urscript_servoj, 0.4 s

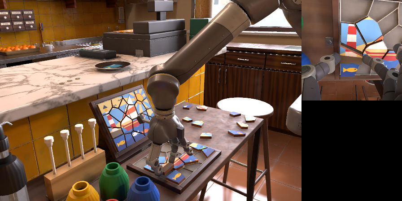R joints -69 45 -21 91 -3 57 119, 424 470 53, 5 -8 -100, 3 -100 8, 47, tips 0 -37 175, 30 96 176, 0 33 178, -30 103 174. Torso joints 708. Base. Camera -15 1039 517, 62 -71 -33, -76 -65 -3
servoj([-1.2101, 0.7787, -0.3609, 1.5855, -0.0542, 1.0023, 2.0745])
rq_move(177)
set_thumb([0.000, -0.037, 0.175])
set_index([0.030, 0.096, 0.176])
set_middle([0.000, 0.033, 0.178])
set_ring([-0.030, 0.103, 0.174])
set_torso([0.708])
set_base([0.000, 0.000, 0.0000])

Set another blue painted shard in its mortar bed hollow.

servoj([-1.2092, 0.7894, -0.3580, 1.5868, -0.0467, 0.9885, 2.0785])
rq_move(201)
set_thumb([0.000, -0.031, 0.175])
set_index([0.030, 0.095, 0.176])
set_middle([0.000, 0.025, 0.176])
set_ring([-0.030, 0.108, 0.170])
